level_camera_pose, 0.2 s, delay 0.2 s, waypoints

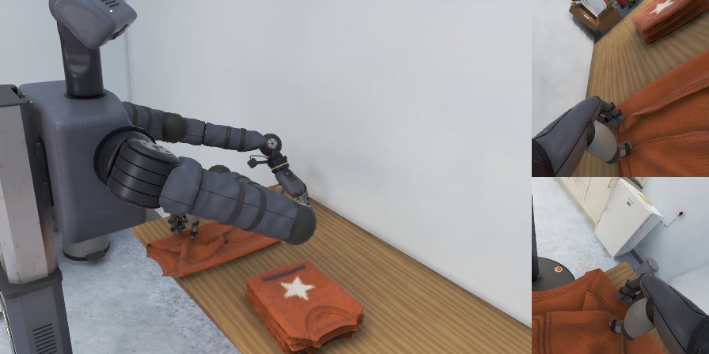R -189 731 1142, 0 100 0, -87 0 49, 34, tips 15 22 124, 21 71 125, 4 72 125, -13 72 122, -28 74 109. L 114 740 1306, 0 100 1, -75 -1 67, 36, tips 15 -22 124, 21 -73 125, 4 -72 125, -12 -72 121, -28 -74 109. Base. Camera 769, 2 43 90, 100 -6 0
R453683536500600500413500549034t500500500i500500500m500500500r500500500l500500500 L528685577500600501425499567036t500500500i500500500m500500500r500500500l500500500 B500500500

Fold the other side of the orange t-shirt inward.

R454673536500600500417500556035t500499500i500499501m500499500 L523675582500600501419499559017t501491499i500504499m500503500r500503500l500502500
